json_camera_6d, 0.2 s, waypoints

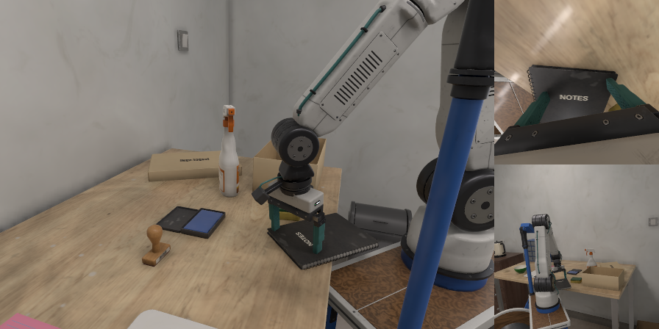R 108 158 680, 8 91 41, -68 -26 69, 108. Camera 402, 2 -94 -34
{"arm": {"position": [0.108, 0.158, 0.680], "rotation": [-0.730, 0.334, -0.596, -0.679, -0.258, 0.687], "gripper": 0.108}}

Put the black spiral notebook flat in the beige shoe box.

{"arm": {"position": [0.121, 0.165, 0.686], "rotation": [-0.607, 0.398, -0.688, -0.791, -0.220, 0.571], "gripper": 0.108}}
